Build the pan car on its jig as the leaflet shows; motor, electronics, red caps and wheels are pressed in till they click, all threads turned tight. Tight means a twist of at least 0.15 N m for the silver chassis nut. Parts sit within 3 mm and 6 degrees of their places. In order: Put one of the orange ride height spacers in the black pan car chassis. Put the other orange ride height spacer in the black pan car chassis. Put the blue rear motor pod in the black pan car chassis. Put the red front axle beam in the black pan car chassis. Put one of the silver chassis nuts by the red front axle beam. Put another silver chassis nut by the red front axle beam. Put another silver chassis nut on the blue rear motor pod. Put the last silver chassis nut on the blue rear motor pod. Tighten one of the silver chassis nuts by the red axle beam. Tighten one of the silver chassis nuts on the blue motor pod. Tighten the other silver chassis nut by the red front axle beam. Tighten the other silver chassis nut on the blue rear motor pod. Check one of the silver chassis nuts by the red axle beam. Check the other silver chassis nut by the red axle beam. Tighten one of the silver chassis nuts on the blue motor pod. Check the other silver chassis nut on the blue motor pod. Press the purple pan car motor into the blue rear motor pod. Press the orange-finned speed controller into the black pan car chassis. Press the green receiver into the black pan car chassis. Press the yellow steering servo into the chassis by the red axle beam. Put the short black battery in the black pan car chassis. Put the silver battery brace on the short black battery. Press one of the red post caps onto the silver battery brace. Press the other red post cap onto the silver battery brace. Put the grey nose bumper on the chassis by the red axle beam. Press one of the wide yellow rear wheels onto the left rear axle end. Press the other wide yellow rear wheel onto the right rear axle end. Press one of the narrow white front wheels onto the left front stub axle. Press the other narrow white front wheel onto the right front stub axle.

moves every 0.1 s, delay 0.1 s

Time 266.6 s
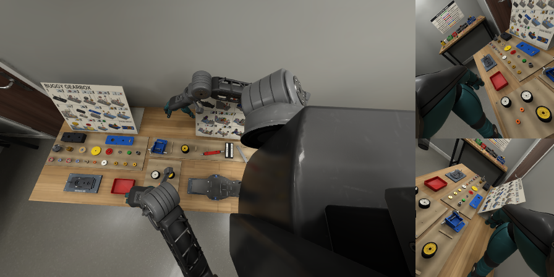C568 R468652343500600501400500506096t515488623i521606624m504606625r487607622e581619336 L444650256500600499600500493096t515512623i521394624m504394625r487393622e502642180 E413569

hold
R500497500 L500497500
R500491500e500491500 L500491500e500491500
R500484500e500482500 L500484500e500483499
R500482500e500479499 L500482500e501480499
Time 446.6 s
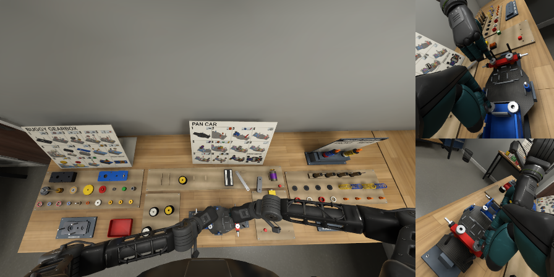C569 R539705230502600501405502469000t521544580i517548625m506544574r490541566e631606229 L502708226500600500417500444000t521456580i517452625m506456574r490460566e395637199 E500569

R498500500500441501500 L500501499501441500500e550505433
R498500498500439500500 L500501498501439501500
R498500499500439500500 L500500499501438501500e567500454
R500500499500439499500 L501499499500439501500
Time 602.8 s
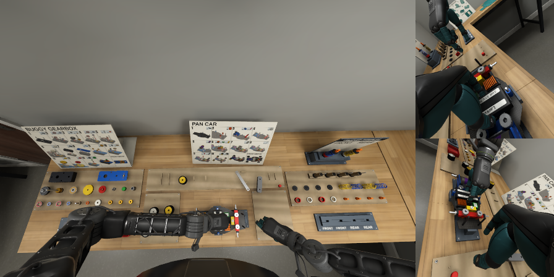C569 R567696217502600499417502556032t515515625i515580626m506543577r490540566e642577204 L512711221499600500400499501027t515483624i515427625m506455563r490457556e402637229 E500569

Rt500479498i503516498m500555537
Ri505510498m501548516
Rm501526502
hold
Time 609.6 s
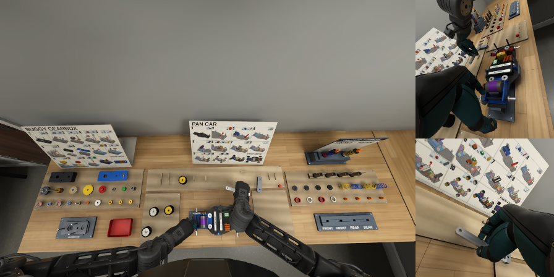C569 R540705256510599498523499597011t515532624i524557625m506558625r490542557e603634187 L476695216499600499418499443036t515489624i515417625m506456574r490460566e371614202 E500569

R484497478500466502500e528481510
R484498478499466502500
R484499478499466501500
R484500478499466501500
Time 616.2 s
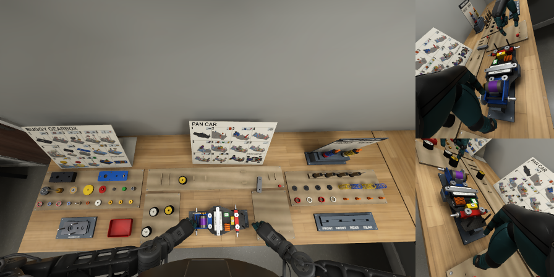C569 R566706210501600500437501578031t515515625i515577625m506544575r490540566e640591195 L477697215499600499418499443036t515489624i515417625m506456574r490460566e372616200 E500569

R530522494499516499500t500503499i500496499m500500499r500500501
R518514497500510499500t500499500i500502500m500500501r500500501
R508506498
R501501499500501500500
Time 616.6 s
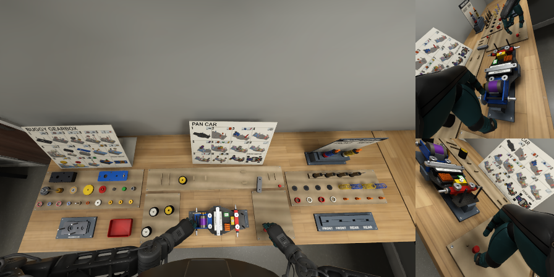C569 R577714208502600499454502589026t515518624i515574625m506544574r490540566e639592192 L477697215499600499418499443036t515489624i515417625m506456574r490460566e372616200 E500569

hold
Ri500501500
hold
R500500501t500502500i500499500
R500505501t500506500i500495500
R501513502500499500500
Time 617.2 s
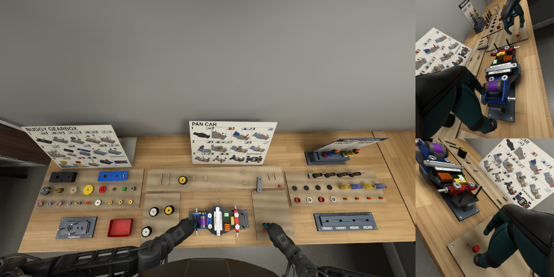C569 R577714208502600499455502589027t515518625i515576625m506544574r490540566e639593192 L477697215499600500418499443036t515489624i515417625m506456574r490460566e372616200 E500569

R501517501499498500500t500505500i500496500
R501516501t500505500i500496500
R500511500t500505500i500496500
Rt500505500i500496500
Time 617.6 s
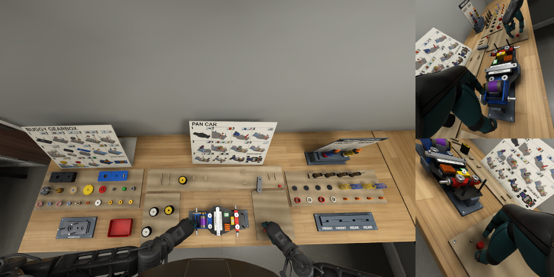C569 R578721208502600498453503588018t515525625i515570625m506544574r490540566e638597190 L477697215499600500418499443036t515489624i515417625m506456574r490460566e372616200 E500569

Rt500505500i500496500
Rt500505500i500496500
Rt500505500i500495500
Rt500505500i500495500
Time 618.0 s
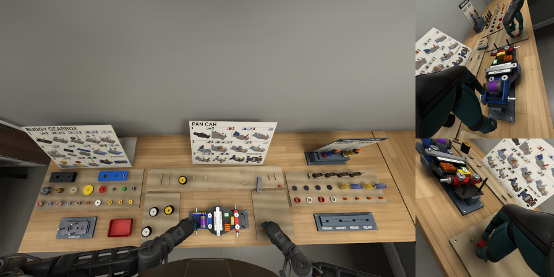C569 R578721208502600498453503588009t515531625i516566625m506544574r490540566e637598190 L477697215499600500418499443036t515489624i515417625m506456574r490460566e372616200 E500569

Rt500505500i500495500
Rt500505500i500495500
Rt500502499i500498499
Rt500506498i501494498m500500499r500500499
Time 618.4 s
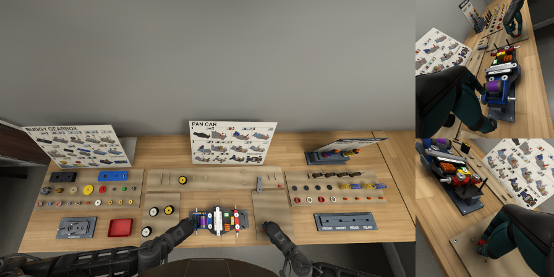C569 R578721208502600498453503588003t515535625i515562626m506544574r490540566e637597190 L477697215499600500418499443036t515489624i515417625m506456574r490460566e372616200 E500569

Rt501510496i502490496m500500497r500500497
hold
Rt501510497m500500497r500500497
Ri501491498m500500497r500500497
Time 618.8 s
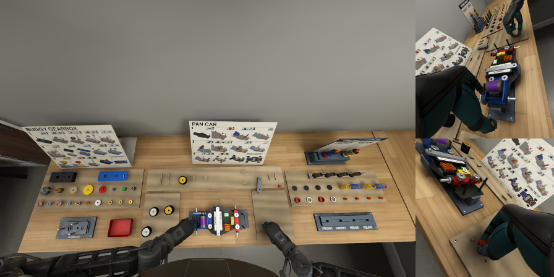C569 R578721208502600498453503588002t515535624i516560625m506544572r490540564e637597190 L477697215499600500418499443036t515489624i515417625m506456574r490460566e372616200 E500569

Rm500500497r500500497
hold
Ri501490497m500500497r500501497
hold
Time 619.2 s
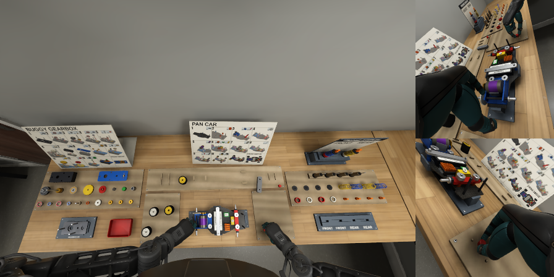C569 R578721208502600498453503588002t515536624i516561626m506544569r490540560e637598190 L477697215499600500418499443036t515489624i515417625m506456574r490460566e372616200 E500569

R498493500
R494481500500499500500m500500497r500501498
R483471500500496500500
R469466500501492500500
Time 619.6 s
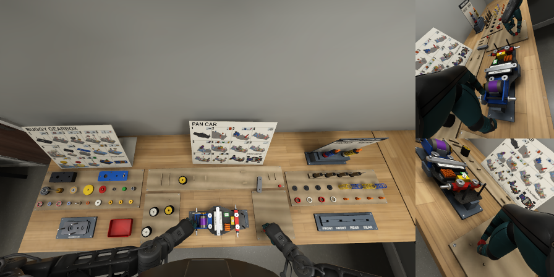C569 R576718208502600498453503588002t515536624i515561626m507544566r490541558e638595191 L477697215499600500418499443036t515489624i515417625m506456574r490460566e372616200 E500569

R457465499501490500500m500501498r500501499
R453466498500489500500
R449472498500488500500
R445479499500487500500
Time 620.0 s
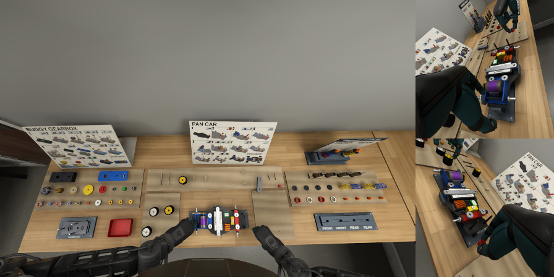C569 R558702208503600499440502580003t515536624i515561626m507545563r490543556e639593192 L477697215499600500418499443036t515489624i515417625m506456574r490460566e372616200 E500569

R442489499500487501500
R441499499500486501500e477544490
R444508498500486500500e472548494
R449514499500487500500
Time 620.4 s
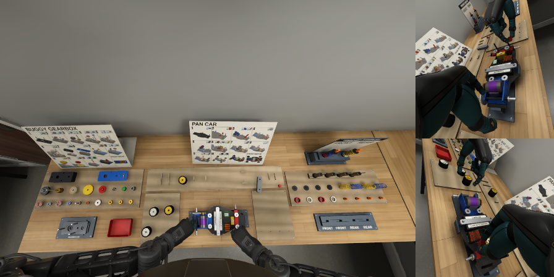C569 R533699207502600499426502567003t515536624i515561626m507545563r490543556e632607187 L477697215499600500418499443036t515489624i515417625m506456574r490460566e372616200 E500569

R459516498500490500500
R470514499500493501500
R483509499500496501500
R494503500500498500500
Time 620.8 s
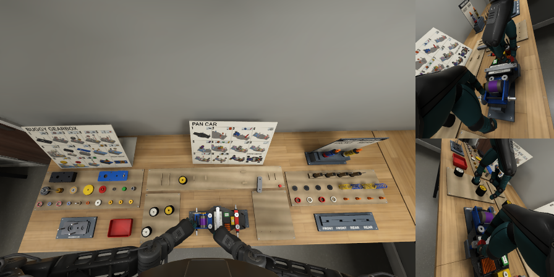C569 R517706207502600499418502557003t515536624i515561626m507545563r490543556e621623186 L476697215499600500418499443036t515489624i515417625m506456574r490460566e372616200 E500569

R499500500
hold
hold
R501502499
R501504499502500499500
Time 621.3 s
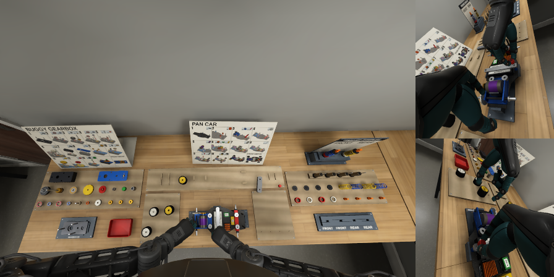C569 R516706207502600499417502556003t515536624i515561626m507545563r490543556e619624186 L477697215499600500418499443036t515489624i515417625m506456574r490460566e372616200 E500569

R500504499
hold
R500503500
R500507500
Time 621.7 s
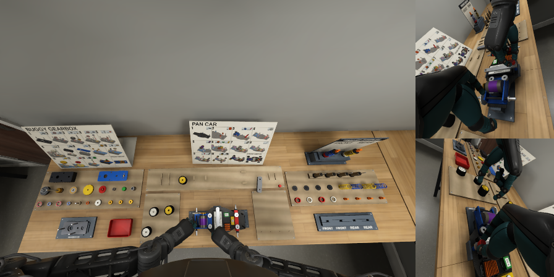C569 R517707206503600501417502556003t515536624i515561626m507545563r490543556e619625185 L476697215499600499418499443036t515489624i515417625m506456574r490460566e372615200 E500569

R500507500
R500504500
hold
hold
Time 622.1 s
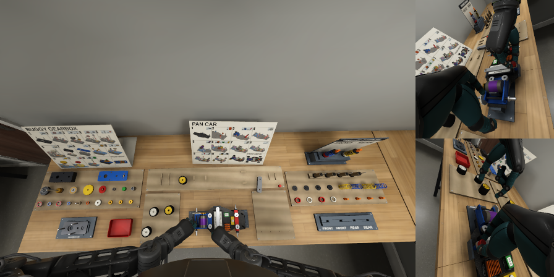C569 R517709206503600501417502556003t515536624i515561625m507545563r490543556e618625185 L477697215499600500418499443036t515489624i515417625m506456574r490460566e372615200 E500569

Rt501507498i501493498
Rt500502499i500498499
Rt500499500i500501500
Rt500497500i500503500
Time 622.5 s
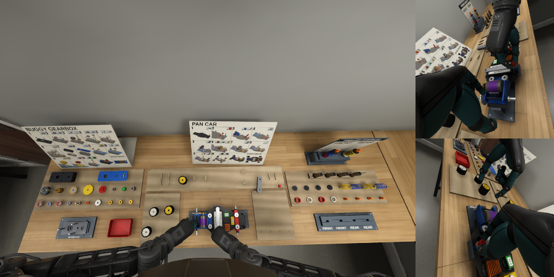C569 R517709206503600501417502556004t515535624i515561625m507545563r490543556e618625185 L477697215499600500418499443036t515489624i515417625m506456574r490460566e372616200 E500569

Rt500494500i499505500m500500501
Rt500492500i499507500m500501503r500498505
Rt500495500i500503500m500498506r500499505
Rm500498508r500499505
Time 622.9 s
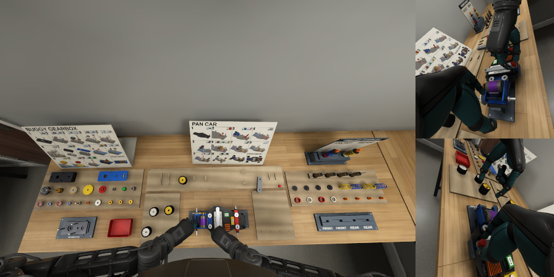C569 R517710206503600501417502556014t515528624i515568625m507546565r490541559e618625185 L477697215499600500418499443036t515489624i515417625m506456574r490460566e372615200 E500569

R500498500r500499505
R499494500m500501503r500499505
R498490501m500500502
R499489501m499500502
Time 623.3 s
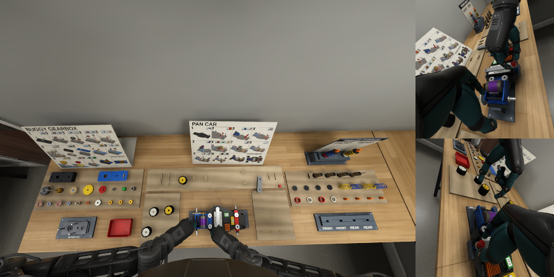C569 R517708206503600501417502556014t515527624i515567625m507544572r490540564e618625185 L477697215499600500418499443036t515489624i515417625m506456574r490460566e372615200 E500569

R498491501
R495495503499500500500m500500502
R490498506m500500501
R490500508499500501500
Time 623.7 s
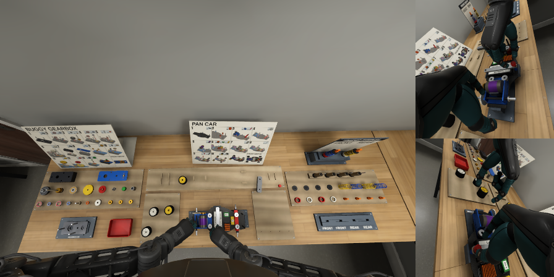C569 R515705207503600500417502556014t515527624i515567625m506543574r490540566e618625186 L477697215499600499418499443036t515489624i515417625m506456574r490460566e372615200 E500569

R493501505
R497502503
R498503501
R500505500
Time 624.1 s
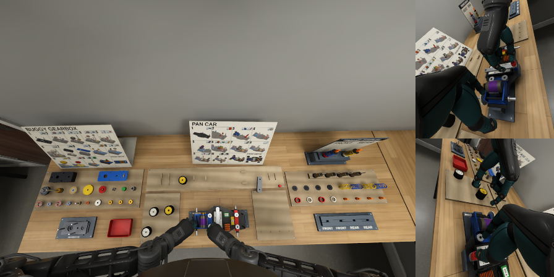C569 R512706209502600500417502556014t515527624i515567625m506543574r490540566e616627187 L477697215499600500418499443036t515489624i515417625m506456574r490460566e372616200 E500569

R500506500
R500508500
R501511500
R501515501
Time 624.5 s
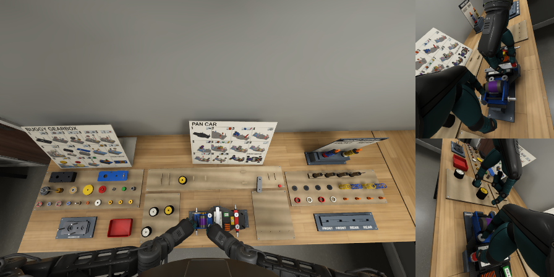C569 R512707209502600499417502556015t514526624i515567625m506543574r490540566e615628187 L477697215499600499418499443036t515489624i515417625m506456574r490460566e372615200 E500569

R502519501
Rt502502501
Rt503503501
hold
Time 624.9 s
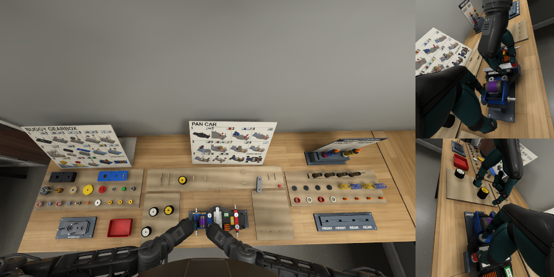C569 R511707209503600498417503556015t513525624i515567625m506543574r490540566e615629187 L477697215499600500418499443036t515489624i515417625m506456574r490460566e372616200 E500569

R503517501t504503501
R503511501
R503504501t504503502e503498501
R502498501t504502502
R502493500
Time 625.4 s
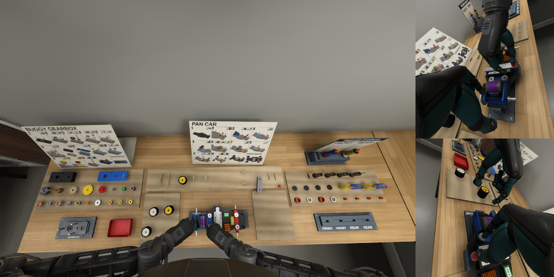C569 R511705210504600498417504556013t515528624i515567625m506543574r490540566e614627188 L476695216499600500418499443036t515489624i515417625m506456574r490460566e371614202 E500569

R505494496
R509497494502500500500t499499499
R509499494t498498499
R507501494t498498499
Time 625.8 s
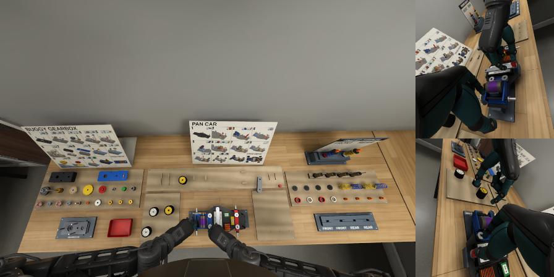C569 R513703209503600500417502556012t517529625i515567625m506543574r490540566e617624187 L476695216499600500418499443036t515489624i515417625m506456574r490460566e371613202 E500569

R504506497
R502511499
R500512500
R500510501
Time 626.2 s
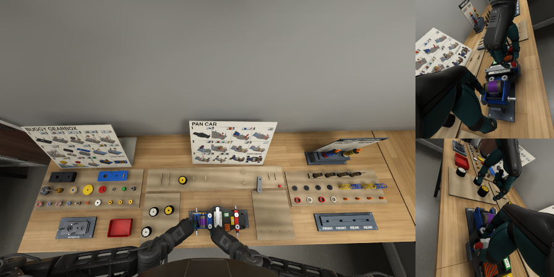C569 R515704207503600501417502556014t516527625i515567625m506543574r490540566e617623186 L476695216499600499418499443036t515489624i515417625m506456574r490460566e371614202 E500569

hold
R500502500
hold
hold
Rt499506500i500495500
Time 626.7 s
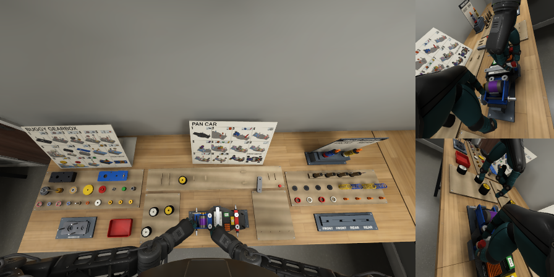C569 R515708208503600501417502556014t516527624i515567625m506543574r490540566e617624186 L476695216499600500418499443036t515489624i515417625m506456574r490460566e371614202 E500569

hold
Ri500495500
Rt500505500i500494500
Rt500505500i500494500
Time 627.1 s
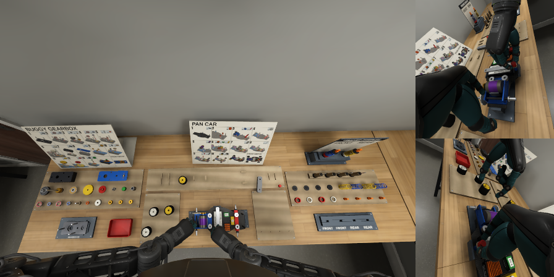C569 R515708208503600501417502556006t515532625i516563626m506543574r490540566e617624186 L476695216499600500418499443036t515489624i515417625m506456574r490460566e371614202 E500569

Rt500500499i500494500
Rt501504498i501496498
Rt501509497i501492497m500500498r500500498
Rt501512497i502490496m500500497r500500497
Rm500500497r500500497
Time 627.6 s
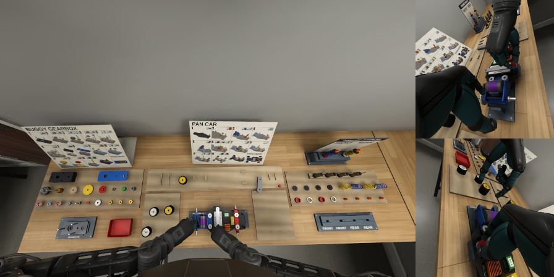C569 R515708208503600501417502556003t515533624i516559626m506544574r490540565e617624186 L476695216499600500418499443036t515489624i515417625m506456574r490460566e371614202 E500569

Rm500500497r500500497
Rm500500497r500500497
Rm500500497r500500497
hold
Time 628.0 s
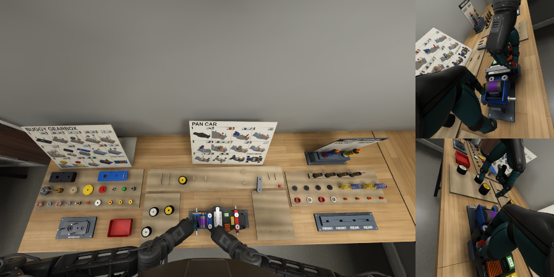C569 R515708208503600501417502556003t515534624i516559626m506544569r490541561e617624186 L476695216499600500418499443036t515489624i515417625m506456574r490460566e371614202 E500569

R500498500m500500497r500501497
hold
R499498500m500500497r500501498
hold
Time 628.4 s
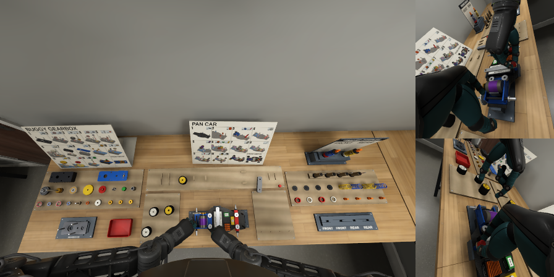C569 R515708208503600501417502556003t515534624i516559626m506544566r490542557e617624186 L476695216499600500418499443036t515489624i515417625m506456574r490460566e371614202 E500569

Rm500500497r500501499
hold
Rt501507498i501493498m500501499
R500500500t500502499i500498499m500500501
R500501500t500499500i500501500m500500502r500499501
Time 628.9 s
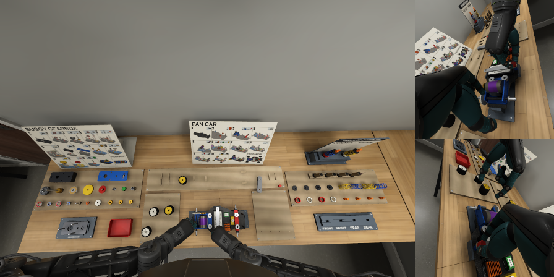C569 R515707208503600501417502556003t515534624i516559626m506544563r490543556e617624186 L476695216499600500418499443036t515489624i515417625m506456574r490460566e371614202 E500569

Rt500497500i500503500
R500499500t500495500i499506500
R501494499t500482500i499517500m500499505r500499504
R501489499t500486500i499515500r500499505
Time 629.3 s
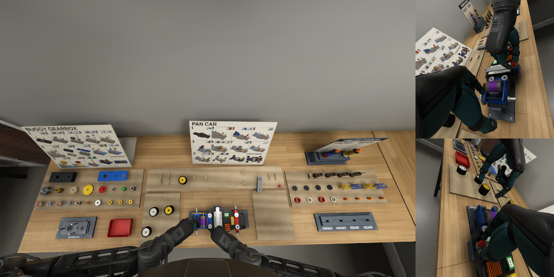C569 R515708208503600501417502556007t515531625i516561626m506544565r490542557e617624186 L476695216499600500418499443036t515489624i515417625m506456574r490460566e371614202 E500569

R501486499m500500504r500499506
R503484502500502499500t500498500m500500505r500500505
R514484508500507500500
R527486517500512500500r500500502e518480502
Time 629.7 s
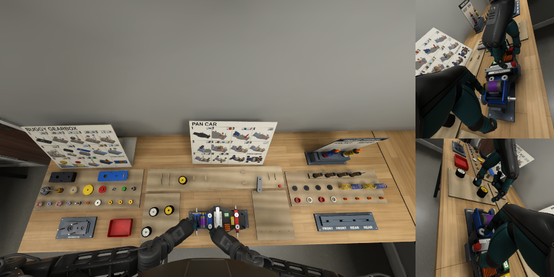C569 R516702208503600501418502557029t515516625i515577626m506543571r490540564e618622186 L476695216499600500418499443036t515489624i515417625m506456574r490460566e371614202 E500569

R541489525500518500500e523473505
R549492531500523500500m500500501e525469507
R554496534500525500500e524467508
R555499536501526500500e521468511
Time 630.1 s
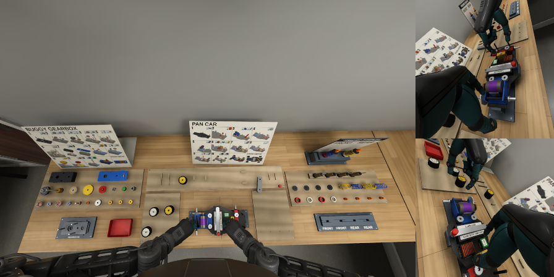C569 R528697215503600500431502572029t515516625i515577626m506543574r490540566e628611187 L476695216499600500418499443036t515489624i515417625m506456574r490460566e371614202 E500569

R556500535501527500500
R556501535500527500500
R556502535500526500500
R556503535500526500500
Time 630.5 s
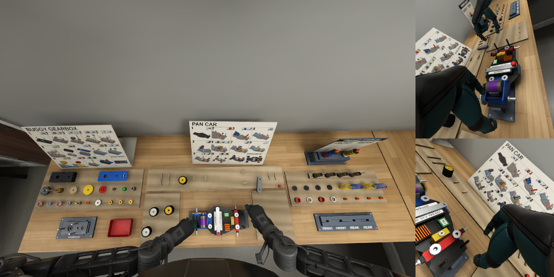C569 R553698229503600500462501593029t515516625i515577626m506543574r490540566e637600192 L476697215499600500418499443036t515489624i515417625m506456574r490460566e372616200 E500569

R555508534500526500500
R554513534500526500500
R553519534500525500500
R551523532500524500500
